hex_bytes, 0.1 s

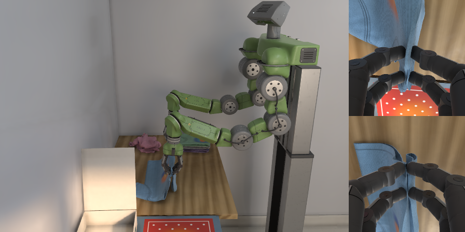R -22 759 1740, -7 100 0, 100 7 1, 0, tips 18 -8 145, 18 7 144, -18 8 144, -18 -8 144. L -21 760 1375, -8 100 0, 100 8 1, 1, tips 19 9 144, 18 -8 144, -18 -8 144, -18 9 144. Base. Camera 910, 0 33 94, 100 1 0

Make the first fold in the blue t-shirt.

7F6848839826802807FFF8008008008008008008008008008008008007FE84C82F82C8157FEFFF800800800800800800800800800800800800800800800
